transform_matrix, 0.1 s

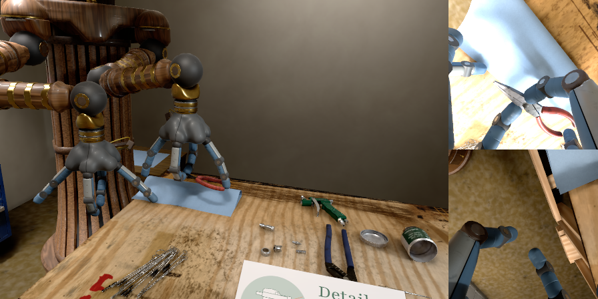R 729 -144 854, 0 1 -100, 91 -43 0, 31, tips 0 -25 179, 146 0 157, 0 25 179, -146 0 157. L 815 68 929, 0 0 -100, -71 71 0, 12, tips 0 15 161, 115 0 177, 1 -16 161, -116 0 176. Camera 1556 -276 1269, -81 51 -30, 52 85 5
right matrix: 0.425 0.905 0.003 0.729 0.905 -0.425 0.007 -0.144 0.008 0.000 -1.000 0.854; gripper: 0.031; thumb: 0.000 -0.025 0.179; index: 0.146 0.000 0.157; middle: 0.000 0.025 0.179; ring: -0.146 0.000 0.157
left matrix: -0.708 -0.706 0.001 0.815 -0.706 0.708 -0.001 0.068 0.000 -0.001 -1.000 0.929; gripper: 0.012; thumb: 0.000 0.015 0.161; index: 0.115 0.000 0.177; middle: 0.001 -0.016 0.161; ring: -0.116 0.000 0.176

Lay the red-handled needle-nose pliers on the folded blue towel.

right matrix: 0.424 0.906 0.000 0.729 0.906 -0.424 0.002 -0.144 0.002 -0.001 -1.000 0.853; thumb: 0.000 -0.026 0.179; index: 0.145 -0.001 0.158
left matrix: -0.708 -0.706 -0.022 0.816 -0.706 0.708 0.028 0.068 -0.004 0.036 -0.999 0.920; gripper: 0.000; thumb: 0.000 0.004 0.153; middle: 0.000 0.001 0.147
